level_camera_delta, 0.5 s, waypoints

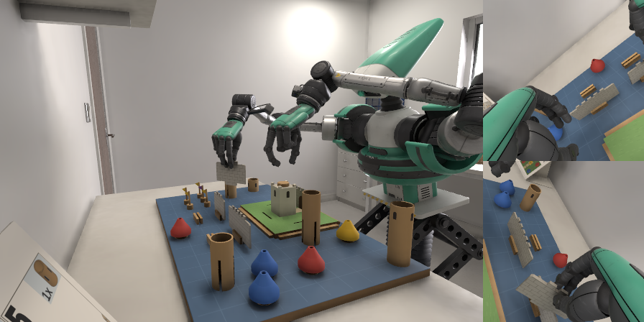R -39 162 869, -5 100 -5, -49 -7 -87, 0, tips 15 40 124, 24 54 125, 6 54 125, -10 43 56, -22 42 51. L 101 124 697, 0 100 0, 94 0 35, 29, tips 15 -25 124, 23 -69 126, 7 -69 125, -10 -40 66, -21 -39 60. Base. Camera 347, 0 18 98, 100 3 0

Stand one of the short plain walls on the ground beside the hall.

R621544549498408499500t502511496i499494498m500495497r500499500l500500500 L500500499500500500501t500500500i500500500m500500500r500500499l500500500 B500500500
